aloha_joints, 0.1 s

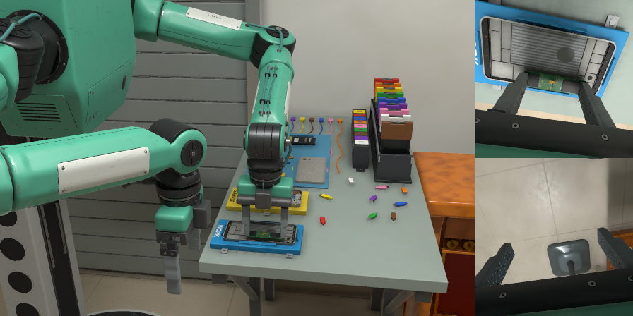R joints 63 79 -79 132 -104 82 -127, 394 -360 149, 0 0 -100, 0 100 0, 110. L joints 76 8 -104 92 75 -75 -1, 486 -73 41, -1 0 -100, 100 1 -1, 67. Torso joints 692. Base. Camera 626 -1062 666, -18 89 -41, 98 18 -3
[1.325, 0.134, -1.814, 1.613, 1.313, -1.311, -0.019, 0.61, 1.105, 1.383, -1.372, 2.302, -1.811, 1.436, -2.215, 1.00, 0.692, 0.000, 0.000, 0.000]

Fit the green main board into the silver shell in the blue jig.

[1.317, 0.134, -1.819, 1.609, 1.306, -1.305, -0.020, 0.60, 1.105, 1.383, -1.372, 2.302, -1.811, 1.436, -2.215, 1.00, 0.692, 0.000, 0.000, 0.000]
